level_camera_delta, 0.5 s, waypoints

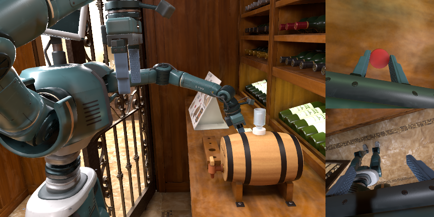R -71 82 533, 0 100 0, -8 0 -100, 110. L 321 433 1055, 36 93 -3, -6 -1 -100, 40. Base. Camera 502, -2 26 97, 100 6 0

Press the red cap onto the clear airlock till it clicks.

R500500500 L488321396499500486490 B500500500
